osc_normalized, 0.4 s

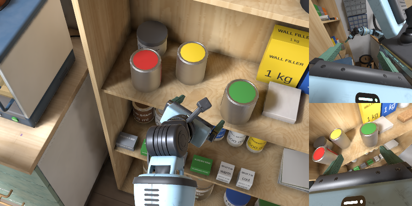R 517 -569 176, 80 -18 -58, -27 -96 -8, 110. L 385 107 373, -16 -99 -7, -91 17 -38, 110. Camera 14 -624 992, 51 18 -84, 34 -94 0

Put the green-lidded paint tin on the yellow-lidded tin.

[0.411, -0.230, -0.206, -0.064, 0.084, -0.119, -1.00, 0.000, 0.000, 0.000, 0.000, 0.000, 0.000, -1.00]
